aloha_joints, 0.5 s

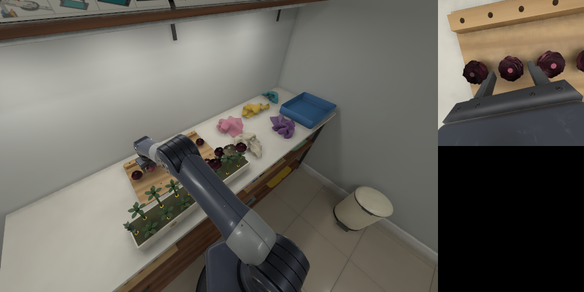R joints -41 74 41 0 48 0, 592 459 53, 23 19 -95, 65 -76 0, 70. Torso joints 548. Base. Camera 21 146 774, 68 -8 -72, -11 -99 0
[-0.712, 1.285, 0.715, -0.004, 0.834, 0.000, 0.64, 0.548, 0.000, 0.000, 0.000]

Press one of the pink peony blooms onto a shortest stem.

[-0.712, 1.335, 0.671, -0.004, 0.827, 0.000, 0.64, 0.548, 0.000, 0.000, 0.000]
